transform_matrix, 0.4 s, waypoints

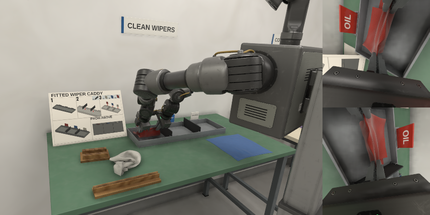R 707 -18 70, 57 -6 -82, 80 -20 57, 4. L 735 93 72, 53 -22 -82, -80 20 -57, 3. Base. Camera -236 849 583, 70 -66 -28, -67 -74 6
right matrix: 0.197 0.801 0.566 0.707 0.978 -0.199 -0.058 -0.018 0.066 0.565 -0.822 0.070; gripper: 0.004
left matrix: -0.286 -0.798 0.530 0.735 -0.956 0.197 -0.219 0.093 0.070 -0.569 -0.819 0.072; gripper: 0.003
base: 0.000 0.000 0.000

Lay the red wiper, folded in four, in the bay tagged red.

right matrix: 0.205 0.865 0.458 0.674 0.976 -0.213 -0.035 -0.011 0.067 0.454 -0.888 0.035; gripper: 0.000
left matrix: -0.277 -0.865 0.418 0.702 -0.957 0.211 -0.197 0.101 0.082 -0.455 -0.887 0.035; gripper: 0.000
